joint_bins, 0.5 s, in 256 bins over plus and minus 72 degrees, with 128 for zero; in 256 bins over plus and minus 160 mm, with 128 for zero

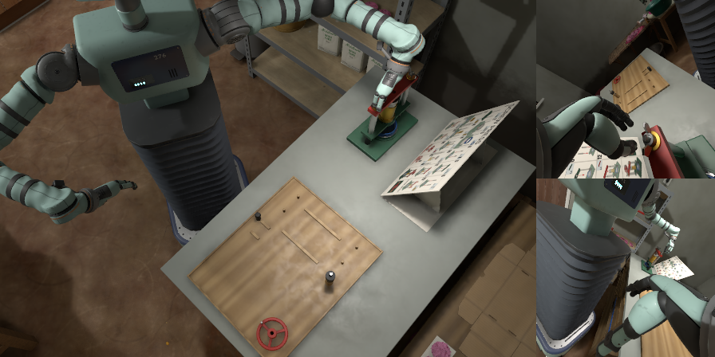R joints 48 71 -53 113 147 -89 -31, 310 -198 287, -27 0 -96, -25 97 7, 81, tips 13 -10 103, 18 89 104, 3 90 105. L joints -27 75 32 73 145 -100 -49, 250 632 283, 0 1 -100, -69 72 0, 20, tips 6 -23 103, 19 -53 104, 4 -58 105. Torso joints 356. Base. Camera 976 129 1447, -44 8 -89, 28 96 -6

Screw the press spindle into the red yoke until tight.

128 128 128 129 128 128 128 255 128 128 128 128 128 128 128 128 128 156 134 102 133 117 145 144 76 133 131 129 128 125 129 128 128 128 128 128 128 128
